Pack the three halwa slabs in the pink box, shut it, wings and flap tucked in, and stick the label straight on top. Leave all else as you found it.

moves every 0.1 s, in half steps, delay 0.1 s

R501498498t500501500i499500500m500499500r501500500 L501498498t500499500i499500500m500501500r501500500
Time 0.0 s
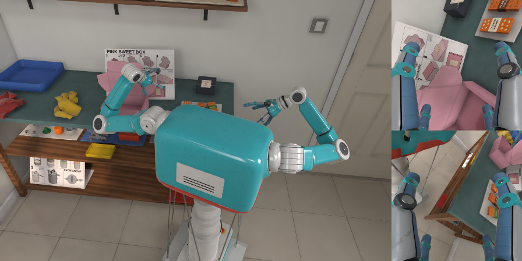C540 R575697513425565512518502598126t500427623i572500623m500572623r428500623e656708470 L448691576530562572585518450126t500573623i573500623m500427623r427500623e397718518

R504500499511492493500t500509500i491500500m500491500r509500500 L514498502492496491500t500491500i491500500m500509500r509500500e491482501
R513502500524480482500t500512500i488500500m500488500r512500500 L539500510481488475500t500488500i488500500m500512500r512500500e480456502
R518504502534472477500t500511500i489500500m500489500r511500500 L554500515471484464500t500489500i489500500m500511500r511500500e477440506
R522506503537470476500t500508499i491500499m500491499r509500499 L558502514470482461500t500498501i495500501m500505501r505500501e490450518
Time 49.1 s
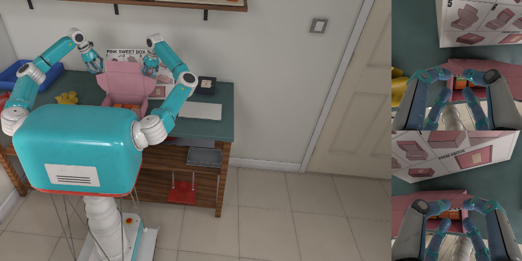C540 R442692601476594523551532420030t500478623i521500623m500522623r478500623e494670536 L369693606527595518564468570029t500521624i521500623m500478623r479500623e310671548

R505538497e513516498 L497540503
R503550497 L499552504
R501550498 L500548500
R499528497 L501526498
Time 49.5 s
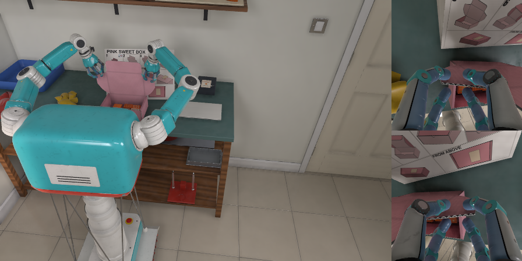C540 R443702601476594523551532420030t500478623i521500623m500522623r478500623e497675536 L369703607527595518565468569029t500521624i521500623m500478623r479500623e308677548

R499508497 L499508497
hold
hold
Rt500504500i496500500m500495500r505500500 Lt500495499i497500500m500503500r503500500
Rt500505500i495500500m500494500 L501496498t500494499i496500500m500504500r504500500
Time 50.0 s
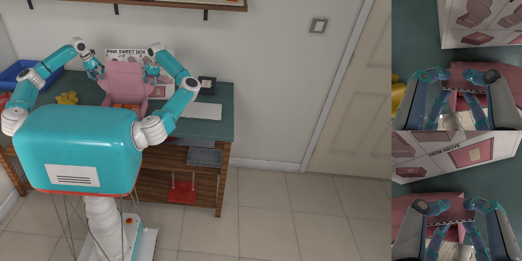C540 R443703601476594523551532420029t500479623i521500623m500521623r479500623e497676535 L369704607527595518564468569028t500521623i521500623m500479623r479500623e307677548

Ri495500500r505500500 Lt500494500m500504500
Rt500505500i495500500m500494500r506500500 Lt500496500i496500500m500505500r504500500
Rt500505500i495500500m500494500r506500500 Lt500496500i496500500m500505500r504500500
Rt500505500i495500500m500494500r506500500 Lt500495500i496500500m500505500r504500500
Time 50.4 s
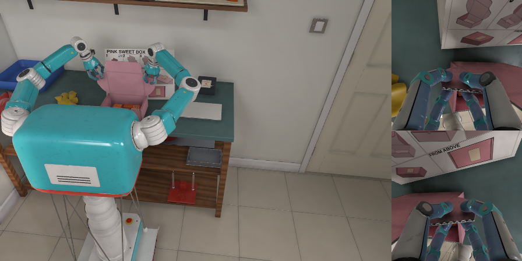C540 R443703601476594523551532420016t500485623i515500623m500514624r485500624e497676536 L369704607527595518564468569016t500514623i516500623m500484623r484500623e307677548

Rt500505500i494500499m500494499r506500499 Li495500500m500505500r504500500
Rt500505500i494500499m500494499r506500499 Lt500496500i495500500m500505500r505500500
Rt500505500i494500500m500494500r501500500 Lt500495500i495500500m500505500r505500500
Ri500500499m500499500 Lt500495500i495500500m500505500r505500500
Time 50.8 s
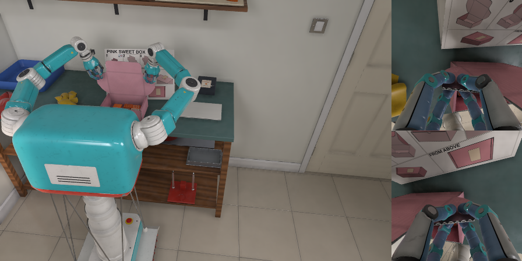C540 R443703601476594523551532420006t500490624i511500624m500509624r489500624e497676536 L369704607527595518565468569006t500509623i511500623m500489623r488500623e307677548

Rt500503498i494500497m500494497r507500497 Lt500501500i497500500m500506500r500500499
Rt500506495i489500493m500489492r513500493 Lt500497497i496500497m500505497r505500497
Rt500508494i486500492m500485491r516500491 Lt500493495i491500494m500509494r510500494
Rm500487492r514500492 Lt500489494i487500492m500513491r514500493
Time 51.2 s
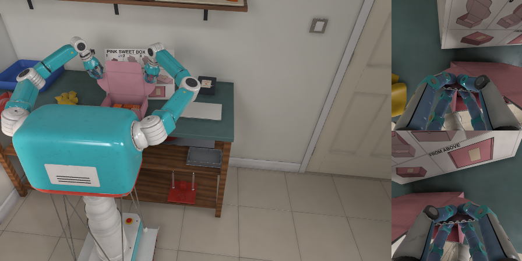C540 R443704601476594523551532420003t500491622i510500623m500508623r490500623e497676536 L369704607527595518565468569004t500508623i510500623m500491623r489500623e307677548

hold
Lt500491495
R499496496500502500500 L499496497500498500500m500512493
R499496491498516499500 L500496492498486499500
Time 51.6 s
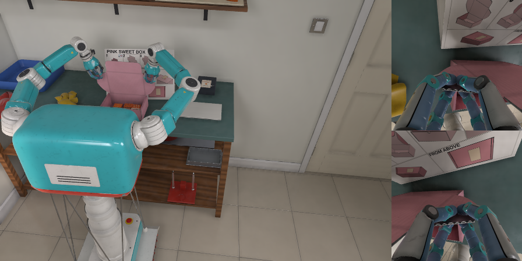C540 R443704601476594523551532420003t500491622i510500623m500508623r491500623e497676536 L369704607527595518564468570002t500508623i509500622m500492623r490500623e307677548

R496496486496530501500 L502496486496472501500
R493494483494536500500 L503496482494464500500
R493494483493536502500 L503496482494462500500
R491496482493536502500 L503496482494464500500
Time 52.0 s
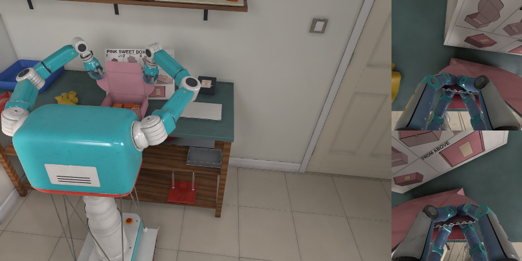C540 R442704598482595524530528409002t500492622i510500623m500507623r491500623e497675535 L369704604522595520546472584002t500508623i509500623m500492622r490500623e307677548

R490496484495536503500 L505496483492464498500
R488496486494536505500 L507496483493462496500
R488496486494536506500 L509498484493462496500
R488496486496536507500 L509498484494464494500
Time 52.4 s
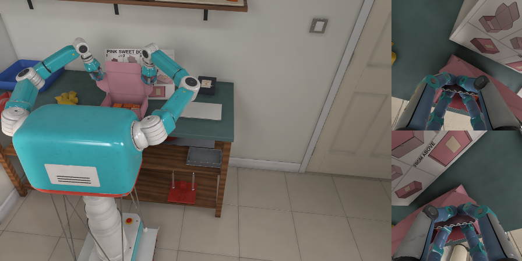C540 R441704595485596524504524403002t500492622i510500623m500507623r491500623e497675536 L370704601519596521520476595001t500507622i509500623m500492622r490500623e307677548

R486496485498536508500 L511496485495466494500
R485496487498536508500 L511496485496464492500
R485496487498536508500 L512498483496464492500
R483496486500536508500 L511498485499464491500i488501493r511501494
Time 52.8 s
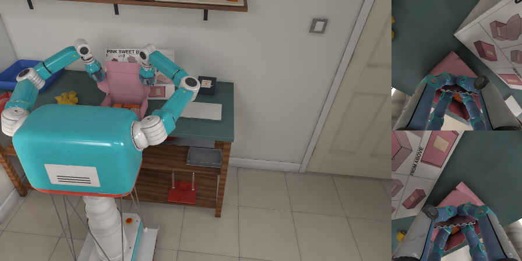C540 R439704593487596525476522405002t500492622i509500622m500507623r492500623e497675536 L372704599517596522493478597001t500507622i509500622m500492622r491500622e307677548

R483498486501536509500 L513498485499464491500e506514502
R483498486501536509500 L513498485499464491500i488501494r511501494e506512502
R485498489503536509500 L513500485501464490500i488501494r511501494
R483498488505536510500 L513500485503464490500i488501494r511501494
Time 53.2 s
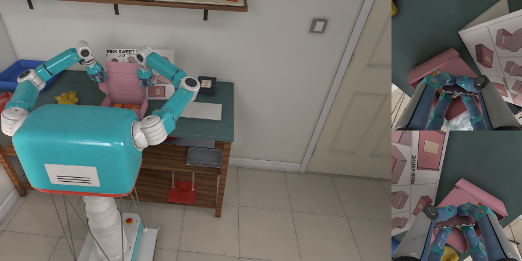C540 R436704591489595530451521416002t500492622i509500622m500507623r492500623e497676536 L374705596517595527466480592001t500507622i509500622m500492622r491500622e307679548

R483500488505536510500e497498501 L513502485504466489500i488502494r511502494
R483500488505534510500 L513502485505466489500i488502494r511502494
R483500488508534509500 L512502487505466489500i489502494r511502494
R483502488512534510500 L515504486508466488500i488502493r511502493
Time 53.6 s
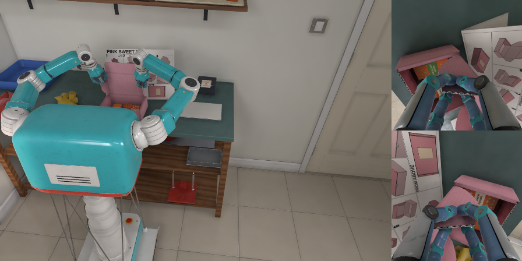C540 R433705589491593537429520432002t500492622i509500622m500507623r492500623e497676536 L377705594516593535442480579001t500507622i509500623m500492622r491500623e307681548

R483504486513534510500 L513506485510466487500i488502493r512502493
R484510483520528510500 L508510480517472486500i488502493r512502493
R488514477527520508500 L505516476523480488500t500492496i488502493r512502493
R492520472532510506500 L502520473530490491500i488502493r512502493
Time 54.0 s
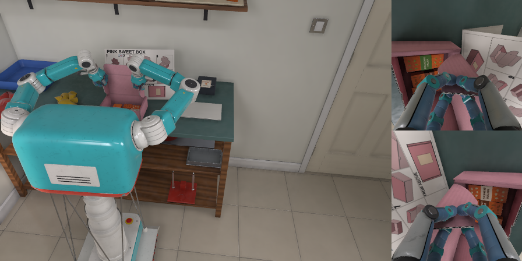C540 R431706586494586551415523452002t500492622i509500622m500508623r492500623e498679535 L379707590515586549426477563001t500507622i509500622m500492622r491500623e305685548

R496524472535500502500 L498524474534498492500i488502493r512502493
R498526472536494499500t500506497m500487492 L493526475535506494500i488502494r512502494
R501528475535490494500 L493528477537510497500i488502494r512502494
R503530478534486492500 L492528479535514501500i488502493r512502493
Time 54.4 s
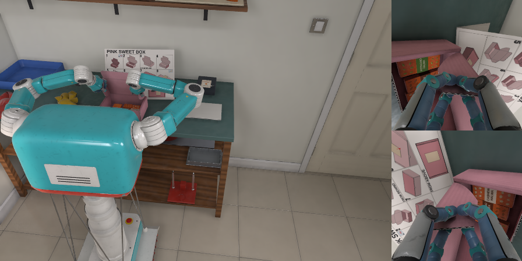C540 R430711581493570571417535457002t500492622i509500622m500508623r491500623e503684532 L378712585520570569426465558001t500507622i509500622m500492623r491500623e297692545

R505530478532484491500 L491528481535516502500i488502493r512502493
R506530481531484489500 L491528482534516504500i488502493r512502493
R505528483528484490500 L492524487530516505500i488502493r512502493
R503516490519488493500 L496514492518510503500i488502493r512502493
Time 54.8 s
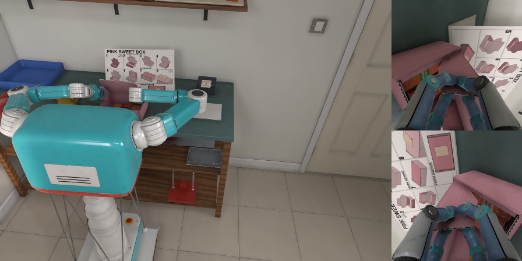C540 R431717577488553584425551458002t500492622i509500622m500508623r491500623e508690529 L377718581527553581434449556001t500507622i509500622m500492623r491500623e290698540

R503506497 Li488502493r512502493
Li488502493r512502493
Li488502493r512502493
Lt500494497i491502495m500509495r509502495
L501496498t500498499i497501498m500503498r503501498
L499496497t500501500i501500500m500499500r499500500
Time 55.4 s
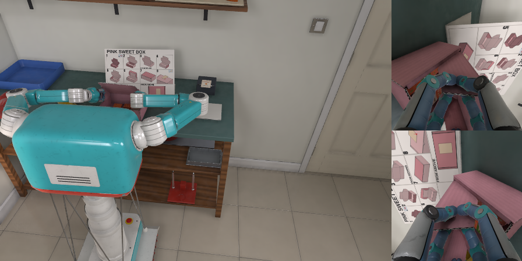C540 R431717576487550586427553458002t500492622i509500622m500508623r491500623e509691528 L376719581528551582435447555004t500508623i510500622m500490623r489500623e290699540

Lt500502500i502500500m500498500r498500500
Lt500503500i504500500m500497500r497500500
Lt500504500i505500500m500496500r496500500
Rt500505498i489501494m500486491r513501492 Lt500507500i506500501m500495500r495500500
Lt500505500i503500501
Lr498500500
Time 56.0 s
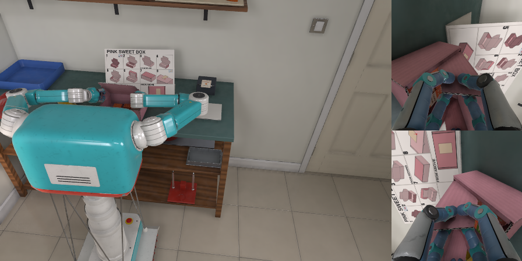C540 R431717576487550586427553458002t500492622i509500622m500508623r491500623e509691528 L376719581528550582435447555014t500514623i515500623m500486623r485500623e289699540

hold
L499494496r501500500
L490480472
L477464453496502501500
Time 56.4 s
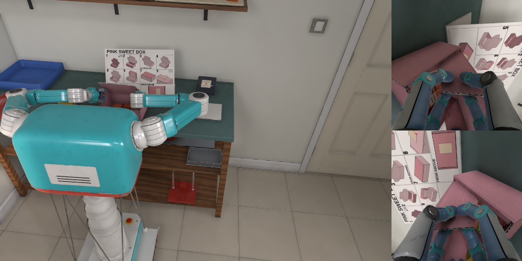C540 R431717576487550586427553458002t500492622i509500622m500508623r491500623e509691528 L376717578528551581435448555017t500515623i515500623m500484623r484500623e289699539

L456454465481502500500e454452486
L440452492465504499500
Ri489501494r513501492 L443452507456506499500
Ri489501494r513501492 L457450516454506498500
